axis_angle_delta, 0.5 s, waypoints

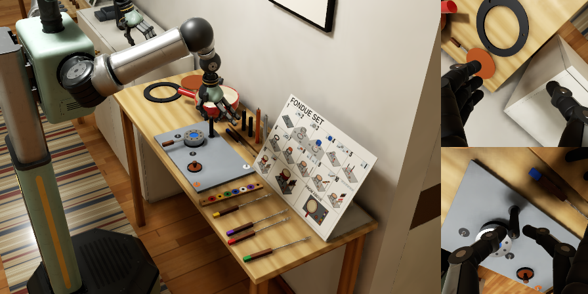R 536 -132 101, 0 1 -100, 64 -77 0, 21, tips 0 -20 145, 23 100 131, 0 19 146, -23 103 129. L 491 422 203, 24 -24 -94, -53 78 -33, 88, tips 0 54 145, 23 -52 147, 0 -52 147, -23 -52 147. Base. Camera -223 -1559 1135, 40 71 -59, 87 -49 -1

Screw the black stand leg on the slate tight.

right position: 0.0 0.0 0.0; rotation: -0.04 0.27 -0.96 0.2; gripper: 1.2; thumb: 0.0 0.5 0.0; index: 0.0 0.2 -0.2; middle: 0.0 -0.4 0.0; ring: 0.0 -0.1 0.0
left position: 0.0 0.0 0.0; rotation: 0.58 0.01 -0.82 0.5; gripper: 8.9; thumb: 0.0 0.0 0.0; index: 0.0 0.0 0.0; middle: 0.0 0.0 0.0; ring: 0.0 0.0 0.0
base: -0.1 0.0 0.0
